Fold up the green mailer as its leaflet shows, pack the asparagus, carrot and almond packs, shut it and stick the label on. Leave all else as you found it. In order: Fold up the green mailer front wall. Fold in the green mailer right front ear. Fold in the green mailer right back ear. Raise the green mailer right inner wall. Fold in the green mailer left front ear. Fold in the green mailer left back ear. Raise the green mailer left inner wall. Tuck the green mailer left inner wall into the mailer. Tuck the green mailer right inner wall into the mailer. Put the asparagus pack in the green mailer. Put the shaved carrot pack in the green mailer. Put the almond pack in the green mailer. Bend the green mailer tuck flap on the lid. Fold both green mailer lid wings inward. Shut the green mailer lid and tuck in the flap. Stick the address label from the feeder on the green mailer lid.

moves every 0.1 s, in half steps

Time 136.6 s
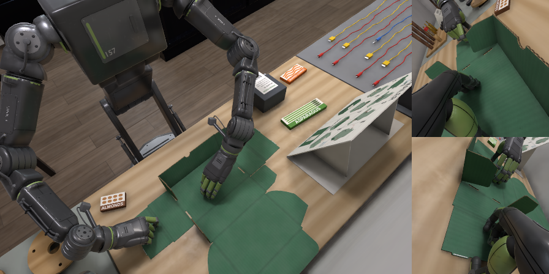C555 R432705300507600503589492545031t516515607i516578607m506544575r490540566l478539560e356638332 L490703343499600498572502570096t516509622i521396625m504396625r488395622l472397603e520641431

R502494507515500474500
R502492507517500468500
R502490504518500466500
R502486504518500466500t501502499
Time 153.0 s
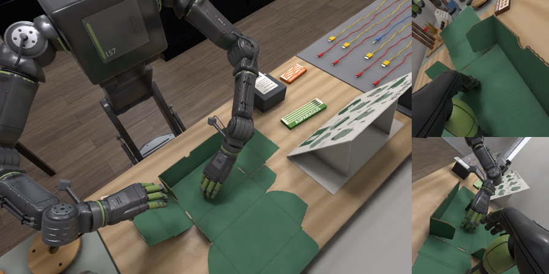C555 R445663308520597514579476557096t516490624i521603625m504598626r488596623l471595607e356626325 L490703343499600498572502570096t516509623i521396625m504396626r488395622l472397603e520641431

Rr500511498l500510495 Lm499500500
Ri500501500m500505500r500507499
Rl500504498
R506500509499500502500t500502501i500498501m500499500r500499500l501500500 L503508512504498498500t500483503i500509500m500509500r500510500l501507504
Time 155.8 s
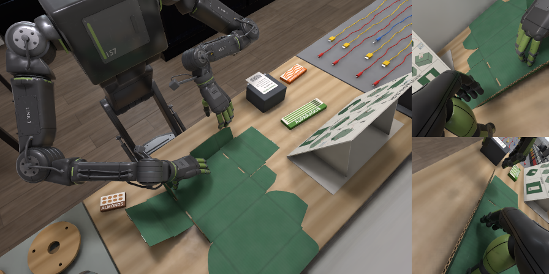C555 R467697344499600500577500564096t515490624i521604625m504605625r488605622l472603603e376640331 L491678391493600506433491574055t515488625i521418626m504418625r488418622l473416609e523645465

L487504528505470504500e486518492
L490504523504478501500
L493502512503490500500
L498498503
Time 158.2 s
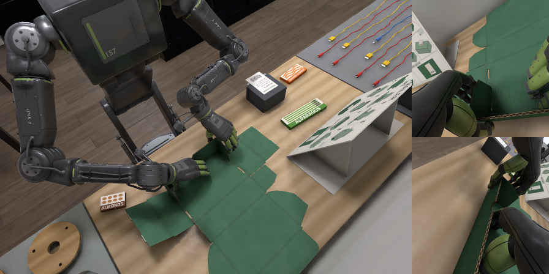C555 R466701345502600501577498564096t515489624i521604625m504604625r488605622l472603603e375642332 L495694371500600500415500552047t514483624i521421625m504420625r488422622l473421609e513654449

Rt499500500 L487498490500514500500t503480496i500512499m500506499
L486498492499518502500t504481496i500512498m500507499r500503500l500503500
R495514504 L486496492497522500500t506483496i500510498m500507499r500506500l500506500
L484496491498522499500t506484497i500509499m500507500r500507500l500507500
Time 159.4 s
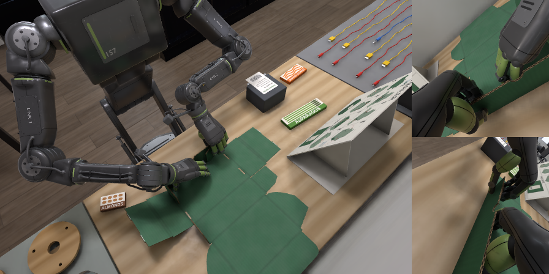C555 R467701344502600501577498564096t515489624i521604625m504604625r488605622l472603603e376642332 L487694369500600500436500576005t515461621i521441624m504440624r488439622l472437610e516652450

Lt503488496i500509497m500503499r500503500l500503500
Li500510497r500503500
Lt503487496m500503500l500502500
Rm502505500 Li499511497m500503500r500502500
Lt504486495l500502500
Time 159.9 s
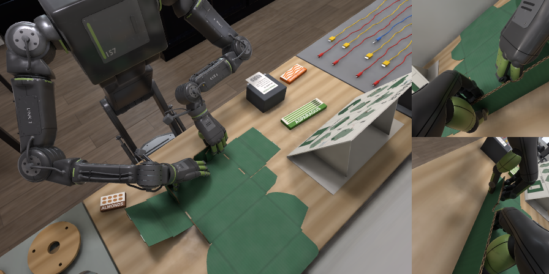C555 R467701344502600501577498564096t515489624i521604625m504605625r488605622l472603603e375642332 L487694369500600500435500576004t515461623i521442624m504442624r488443622l472441610e516652450

Lt504485494i499512496m501503499r500502500l500502500
Lt504484494i500512496m501504499r500502500l500502500
hold
Rm501502501 Lt502490497i500507498m500502499r500501500
Rm501501501 L495498496t500498499i499501499m500500499r500499500l500499500
Rt500501500m500500501 L494496495t500501500i499498500m499498500r500497500l500497500
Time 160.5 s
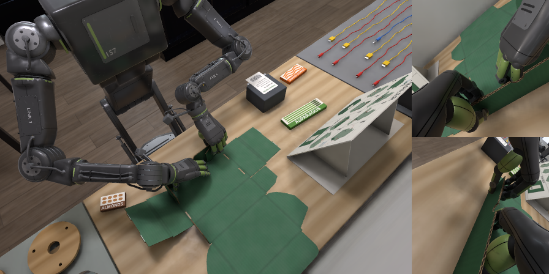C555 R467701345502600501577498564096t515489623i521604625m505608625r488605622l472603603e376642332 L487694369500600500436500576005t514462623i520442625m504443624r488444622l472443610e516652450

Rm500499501 L494494495t500503500i500496500m500495500r500495500l500495500
Rm500498501 L500482497500502500500t501507500i500493500m500492500r500492499l500493500
L509454504500508500500t501509500i501492500m500493500r500492499l499490500e524478498
Rm500497501 L517432510500510500500t502509500i501492500m500495501r500493500l501492500e534466501
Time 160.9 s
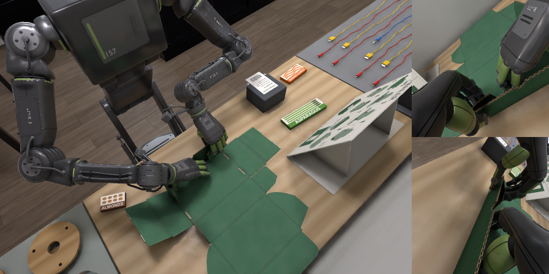C555 R466701345502600501577498564096t515489623i521604625m505608625r488605622l472603603e376642332 L487689368500600500438500578020t514470624i520434625m504435624r488437621l472435610e517650449

Rm500496502 L519428512500510500500t501507500
Rm500495502 L514442511500510500500t501504501
Rt501502500 L505472506t500500501i500502501r500499500
Rm500495502 L500492503t500498501
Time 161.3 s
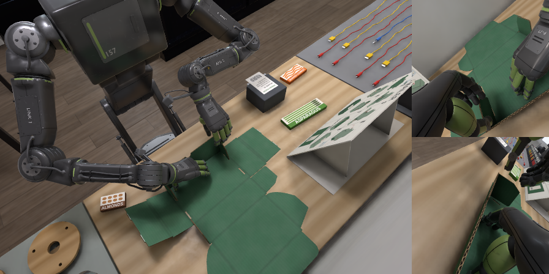C555 R467701345502600501577498564096t515489623i521604625m504607625r488605622l472603603e376642332 L490678370500600500443500582030t515477624i521430625m504433625r488433622l473430610e522645450

Rm500494501 Li500503500
Rt501503501
Rt501504501
Rt501505501m500493502 Lm500499500
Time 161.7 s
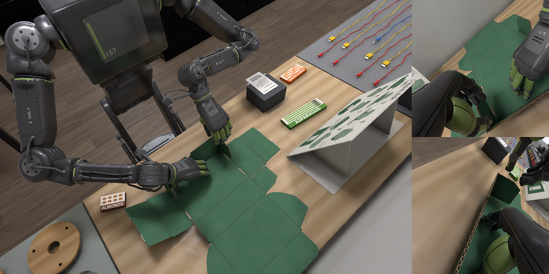C555 R467701345502600501577498564096t515489623i521604625m504607625r488605622l472603603e376642332 L490678370500600500443500582026t516474625i521433625m504433625r488432622l473430610e522645449

hold
Rm500492502
Lt499503500i499495501m500503499r500501500
Rm500491502 Lt499514502i498483503m500515488r500509495l500504499
Lt499527501i496471501m501521472r502526476l504520489
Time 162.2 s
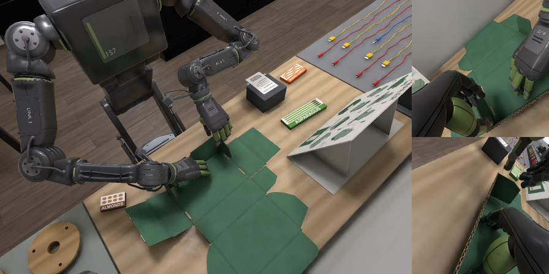C555 R467701345502600501577498564096t515492623i521604625m504607625r488605622l472603603e376642332 L490678370500600500443500582035t515482626i520422628m504442618r488438619l473433609e522645449

Rm500490502 Lt500532499i495470498m502520459r502526459l506529472
L500498500t501525497i496478496m502508466r502516454l506525457
Rm500490502 Lm501501479r501504472l502511462
Lm500500490r500500488l500502481
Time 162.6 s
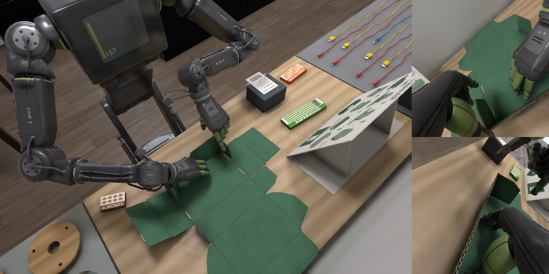C555 R467701345502600501577498564096t516492623i521604625m504606625r488605622l472603603e376642332 L490678370500600500443500582070t515511623i515397624m506455578r490460571l479462564e522645449

Rm500489502 Ll500500495
Lr500500498l500500498
Lt500501500r500500498l501500498
Rt500503501i500499500m500490501r500499500l500501500 Lt500498500i500501500r500499496l500499497
R494498501t500517502i500488501m500486500r500488500l501493504 L511498498500508500500t500485501i500512501
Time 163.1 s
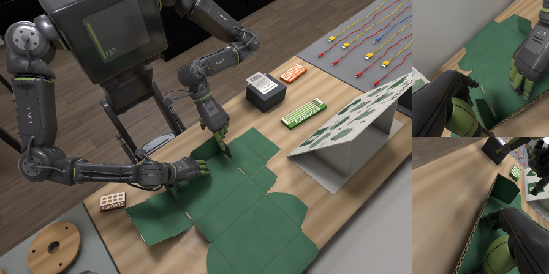C555 R467701345502600501577498564096t516492623i521604625m504606625r488605622l472603603e376642332 L490678370500600500443500582071t515512623i515397625m506456575r490460568l479461561e522645449

R497476498t499516501i500487500m500487500 L531498496498520499500t500486502i500512501
R508468496500500500500i500488500m500488500r500489500l500490505 L549496495497530498500t500487501i500509500
R519476494502502497500t500509499i500490500m500488500r500489500l500489503 L558494496497536498500i500509490
R524490495504502495500t500515500i500488500m500488500r500488500l500489502 L561494496496538499500i500510485
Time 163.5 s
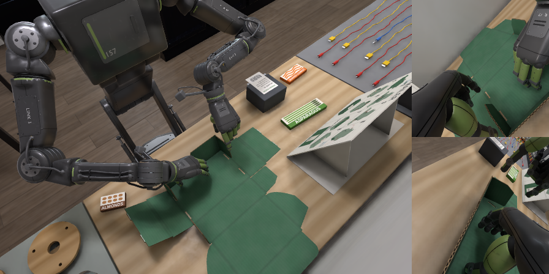C555 R468697344501600502577498564065t515509624i521589625m504589625r488591622l472591609e377641331 L500677368501600499461502592047t516496625i515412625m506456575r490460566l478461559e529637458

R524494495504500495500t500516500i500488500m500488500r500489500l500487501 L560496493496538499500t500496494i501510483
R522496494504500495500i500489500m500488500r500488500l500489500 L560502487494538498500t500490487i500503492
R523496493504500495500t500509500i500488500m500488500r500488500l500489500 L562508482496538499500t500489483i500502496
R523496493504500495500t500504500i500488500m500488500r500488500l500489500 L561516476496538499500t500492495i500504498m500500499
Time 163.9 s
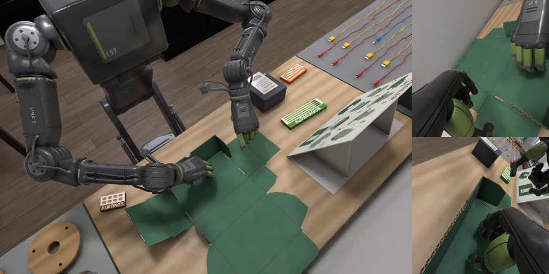C555 R474696343505600505577493564034t515524625i521574626m504573625r488575622l473576609e381641332 L514678366501600495489505599033t516487613i516421609m506456575r490460566l478461559e534628465

R522496494504502495500i500494500m500495500l500496500 L562522472494538501500t500493503i502510496m500500497r500500498l501500498
R522496494504502495500t500503500i500495500m500495500r500494500l500495500 L563526467494538501500t500501499i500500499m501500500r500501500l501500500
R522496494504500495500t501508498i500496499m500498499r500496500 L562528464494538501500t499499496i500501500r501500500
R522496494504500495500t502518494i499490497m500495498 L556538459496536499500t500502493i499494501m500500502r500500501l500500501
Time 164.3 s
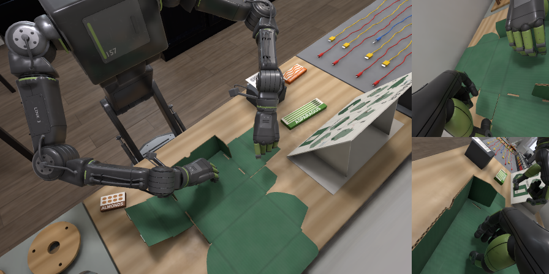C555 R480696341508599508577489563022t515529624i521565625m504566625r488566622l472568609e386642333 L529685358498600492517508598027t516483611i516425607m507456574r490460566l479461559e536625459

R520496493504500495500t500504499i500497500m500498500 L547554451496534499500t500501496
R520496493502500494500t500507498i500496499m500497499 L533560447498528499500
R520496493502502494500t499494502i500503501m500501501 L518560453501520498500
R516496495504502495500t499492503i500504501 L507542470501512498500
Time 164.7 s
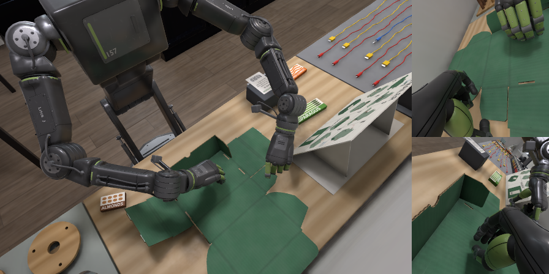C555 R485695340512599510577484562008t516538622i521560624m504563624r488565622l472567609e390642334 L537698347496600492537509592030t516484607i516422607m506456575r490460566l479461559e530632442

R506496499t499491502 L500518490
L499500502
Rt500498500
hold
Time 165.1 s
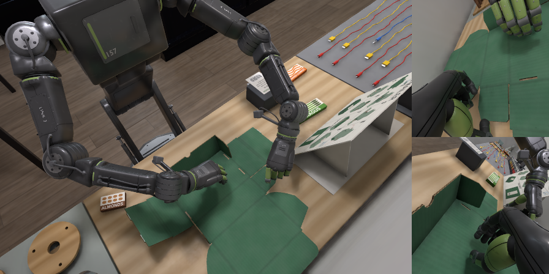C555 R486695340513599511577483562020t515529624i521564626m504564625r488565622l472567609e391642334 L537700346497600492539508592030t516484607i516422607m506456575r490460566l479461559e529633439

hold
hold
R497498498
hold
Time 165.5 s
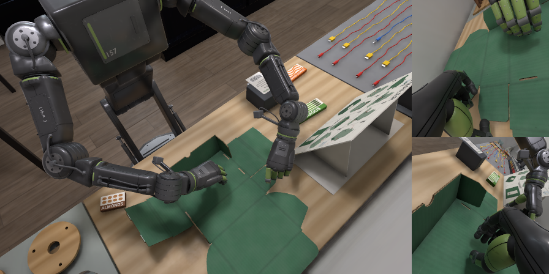C555 R486695339513599511577483562020t515529624i521564626m504564625r488565622l472567609e391642334 L537700346497600492539508592030t516484607i516422607m506456575r490460566l479461559e529633439

R497498500
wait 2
R497514500 L499518502504500498500
R499530502 L500536503505500496500
R498538503 L499536502504500498500
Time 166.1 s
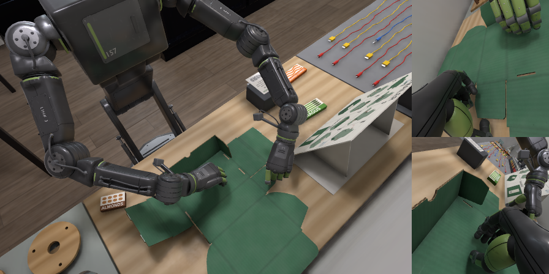C555 R486699339513599511577483562020t515529624i521564626m504564625r488565622l472567609e392643336 L537704346498600495539506592030t516484607i516422607m506456575r490460566l479461559e527634437

R499532502 L496524499
R496528502 L489510494e495500486
R496526505 L487504490
Rt498497502 L492504491
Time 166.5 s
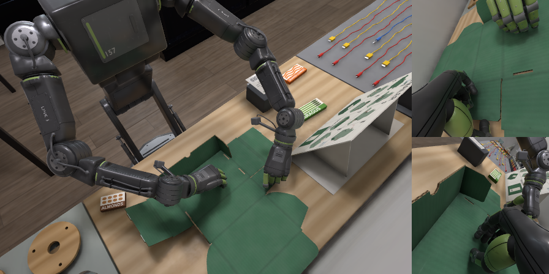C555 R486700339513599510577483562018t516532623i521564626m504564625r488565622l472567609e393644336 L536707346499600495539505592031t515485607i516422607m506456575r490460566l479461559e526635434

L494502495499500502500
Rt498496502 L495500496485502506500
Rt497496502 L495496496472502514500t501498499
L496492499466500515500
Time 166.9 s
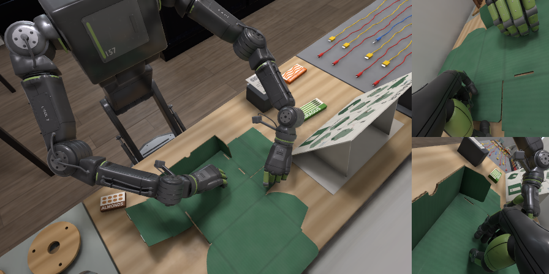C555 R486700339513599510577484562018t517531624i521564626m504564625r488565622l472567609e393644336 L536706345494599486539516591032t516486608i516422607m506456575r490460566l479461559e525637437

Rt496496502 L496490499464500515500t501497499
Rt496496501 L497486498464500515500t501497499
Rt496496501 L497484498465500516500
R494528505501498498500t495496501 L496482499465500516500
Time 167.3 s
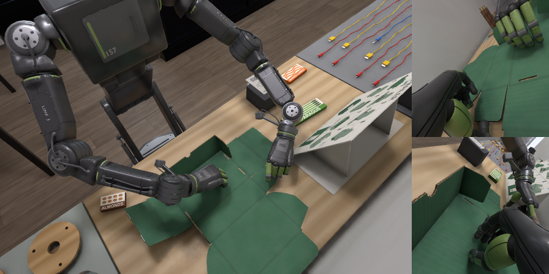C555 R486700339513599510577484562019t517530625i521564626m504564625r488565622l472567609e393644336 L536703346484591461536542584031t515485607i516422607m506456575r490460566l479461559e522644443

L496478499466500515500
Rt495495501 L490472493t502497499
Rt495495500 L485466486500500500500
Rt494495500 L476460479515500494500
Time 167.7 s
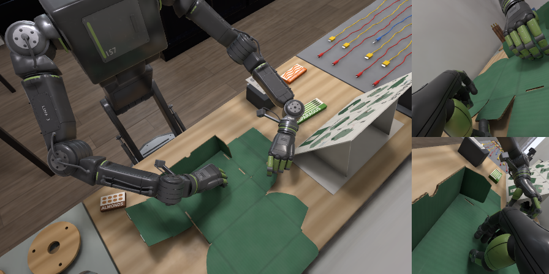C555 R486700339513599510577484562019t516530625i521564626m504564625r488565622l472567609e393644336 L536698345480584450533554578029t515483607i516422607m506456575r490460566l479461559e520646446

L466460472524502491500t502499499e536460505
Rt495495501 L457464465530502490500e538448486
Rt495495501 L453476462531500489500e530450470
L453490462528500489500t502502500e517458460
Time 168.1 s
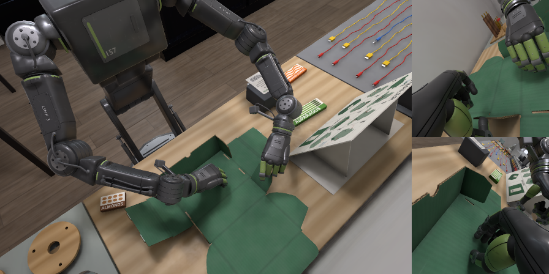C555 R486700339513599510577484562020t515530624i521564626m504564625r488565622l472567609e393644336 L529690339487594469537534586027t516481606i516422607m506456575r490460566l479461559e528636443

R496526502e502504504 L457504467523500490500
Rt495494502 L455518466518500493500t502504501
L454530465514500495500
L454540468507502498500t501506502
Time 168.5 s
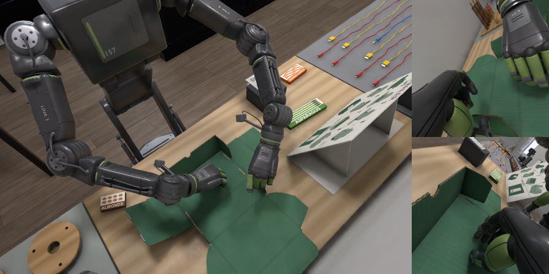C555 R486700339513599510577483562019t515531624i521564626m504564625r488565622l472567609e393643336 L520691332493598483539519590028t517482606i516422607m506456575r490460566l479461559e527631433

Rt495493502 L457530465496502502500t500504501
L462530471492502504500
Rt494492501 L468534476489500504500t499501500
Rt494492501 L478534483490500503500
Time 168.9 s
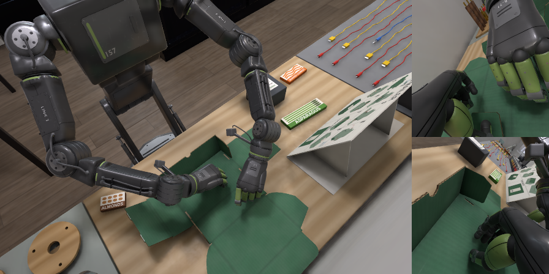C555 R486700339513599511577483562019t516531625i521564626m504564625r488565622l472567609e393643335 L511699325490597478540524589032t517486608i516422607m506456575r490460566l479461559e521637427

L486528489493500502500
Rt494492501 L494516495t499499499
L498506499497500500500
Rt494492501 Lt499499499
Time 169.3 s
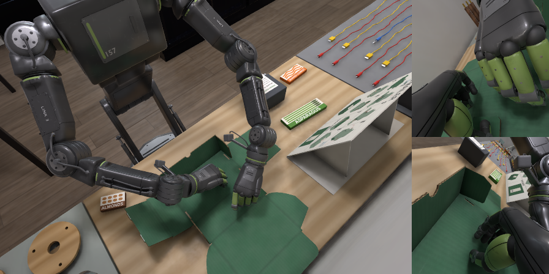C555 R486700339513599511577483562019t516530624i521564626m504564625r488565622l472567609e393643335 L509703324489596475539527588031t516485607i516422607m506456575r490460566l479461559e517640426

hold
Lt499499499
Rt494492501 L503496502
L513472510504504498500
